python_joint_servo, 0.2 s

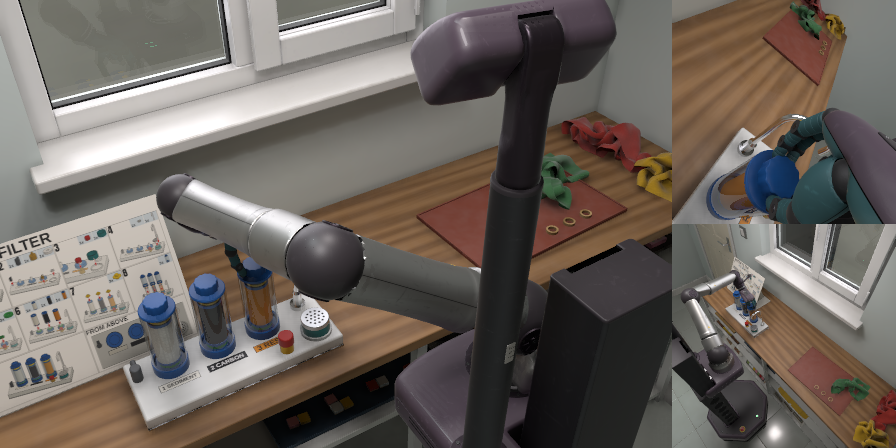R joints -78 56 -65 75 14 88 106, 475 261 1000, 0 -1 -100, 7 -100 1, 34, tips 11 21 124, 24 69 125, 7 70 125, -10 43 56, -22 42 51. Torso joints 666. Base. Camera -507 595 1868, 70 -37 -61, -49 -87 -4
arm.servo_j([-1.364, 0.981, -1.134, 1.311, 0.239, 1.527, 1.843])
arm.gripper.move(0.034)
arm.move_thumb(0.011, 0.021, 0.124)
arm.move_index(0.024, 0.069, 0.125)
arm.move_middle(0.007, 0.070, 0.125)
arm.move_ring(-0.010, 0.043, 0.056)
arm.move_little(-0.022, 0.042, 0.051)
torso.move(0.666)
base.move(0.000, 0.000, 0.000)

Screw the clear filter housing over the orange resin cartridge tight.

arm.servo_j([-1.313, 1.017, -1.135, 1.244, 0.296, 1.638, 1.967])
arm.gripper.move(0.019)
arm.move_thumb(0.025, 0.043, 0.119)
arm.move_index(0.022, 0.061, 0.123)
arm.move_middle(0.006, 0.057, 0.121)
arm.move_little(-0.021, 0.041, 0.051)
